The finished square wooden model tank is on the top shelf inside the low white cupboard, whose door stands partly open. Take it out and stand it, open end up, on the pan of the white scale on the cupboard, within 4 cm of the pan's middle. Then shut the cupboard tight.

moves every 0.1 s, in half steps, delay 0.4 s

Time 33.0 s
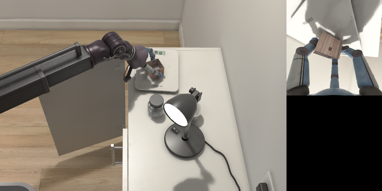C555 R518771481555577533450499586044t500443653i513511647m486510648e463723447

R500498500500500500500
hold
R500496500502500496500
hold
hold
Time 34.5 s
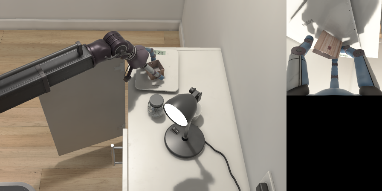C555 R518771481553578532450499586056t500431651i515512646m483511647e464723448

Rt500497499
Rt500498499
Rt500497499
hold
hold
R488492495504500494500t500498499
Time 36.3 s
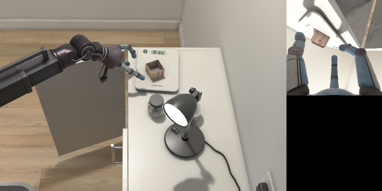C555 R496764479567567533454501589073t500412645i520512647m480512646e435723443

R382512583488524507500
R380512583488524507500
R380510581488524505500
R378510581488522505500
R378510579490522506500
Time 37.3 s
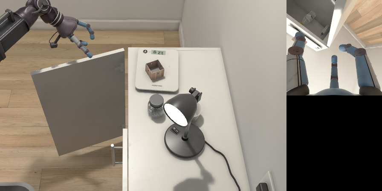C555 R453769508567574501482514597073t500412645i520512647m480512646e398723488

R449504532496510504500
R467502521
hold
hold
hold
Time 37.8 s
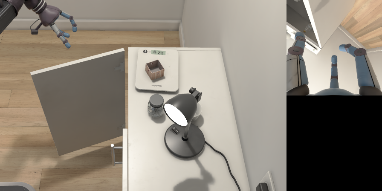C555 R433770521564576489494519598073t500412645i520512647m480512646e384723505

hold
R500502500
R500510500e500510500
R500524500e500524500
R500544500e500542500
R500560500e502554500
R500574500e506562500
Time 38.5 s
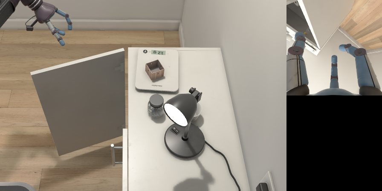C555 R428770524563577485497521598073t500412645i520512647m480512646e381723509

R500576500e506564500
R500574500e504564500
R500570500e502564500
R500570500e502564500
R500566500e498564502
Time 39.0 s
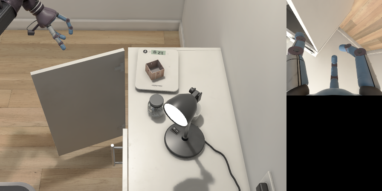C555 R428778524562577486497521598073t500412645i520512647m480512646e381730509

R500556500e494562502
R500538500e494544502
hold
hold
hold
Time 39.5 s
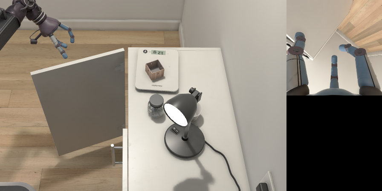C555 R428790524561578486497520598073t500412645i520512647m480512646e382743509

hold
R505500486
R511500472
R518500457
R521500445
R519500435
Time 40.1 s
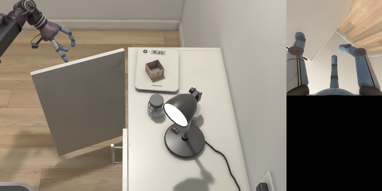C555 R428796524563577485497521598073t500412645i520512647m480512646e381748509

R515500427500498500500
R514500419500496500500
R518500411t500495497
R522500407500494500500t500492496
R528500407500494500500t500491495
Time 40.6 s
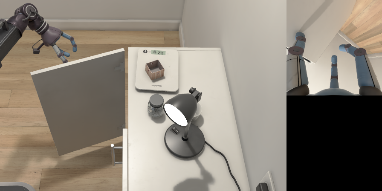C555 R430796516562577485497521598073t500413645i520512647m480512646e383748502

R534500409500494500500
R540500412500494500500t500502501
R546500416500494500500t500506503
R550498418500492500500t500507504
R558498423500492500500
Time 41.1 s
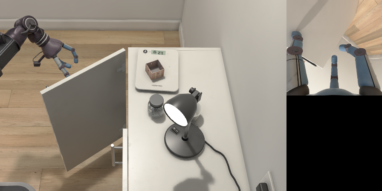C555 R434796498563577488494521598077t500405641i520512647m480512646e385748485

R561498425500490500500
R567498429500490500500
R571498435500490500500t500499500
R575498439500490500500
R579500446500490500500t500500499
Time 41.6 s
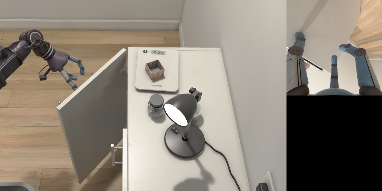C555 R443796482563577491489521597073t500412645i520512647m480512646e391748468

R578500452500490500500t500498499
R578498458500490500500t500499499
R574498465500490500500t500502500
R569498471500492500500t500502501
R563498479500492500500
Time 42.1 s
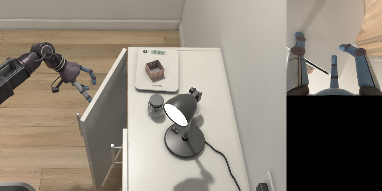C555 R457796470564577495482520596073t500412645i520512647m480512646e401748454

R557498485500494500500
R549498488498494500500
R543498490500494500500
R532500493
R526500495500496500500
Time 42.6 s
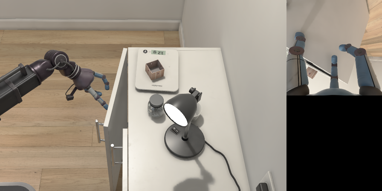C555 R471796464564577499477520595073t500412645i520512647m480512646e413748447

hold
hold
hold
hold
R476500499t500510503i518510501m482510501
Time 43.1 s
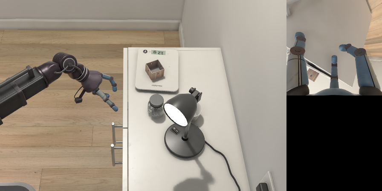C555 R478796462564577501474521594073t500412645i520512647m480512646e420748444

R452500498t500524502i533519500m467519500
R422500496t500518501i535520500m465520500
R406500494t500505498i529516498m471516498
R402500494t500491499i521512499m479512499
R408500496t500485499i517509499m483510499
R422500496t500490500
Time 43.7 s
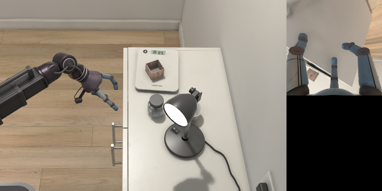C555 R476796462564577501473521594087t500423648i533520648m467520648e419748444

R438502497
R458502498i501501500
hold
hold
hold
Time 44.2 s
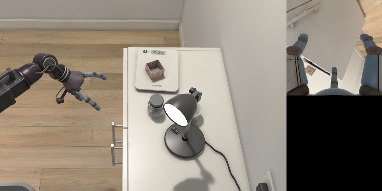C555 R459796461564577501473521594142t500418646i570540647m430541647e403748442

hold
hold
hold
hold
R500500500
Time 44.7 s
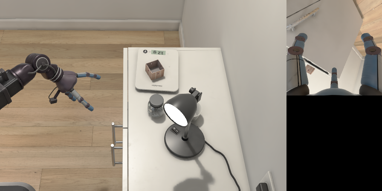C555 R454796461564577501473521594142t500418647i571541647m429541646e398748441

hold
hold
hold
hold
hold
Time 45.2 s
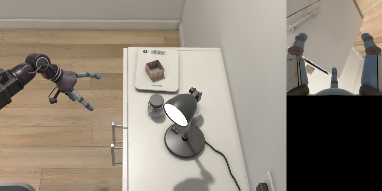C555 R454796461564577501473521594142t500418647i571541647m429541646e398748441

hold
hold
hold
hold
hold
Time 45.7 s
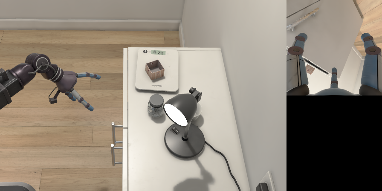C555 R454796461564577501473521594142t500418647i571541647m429541646e398748441

done
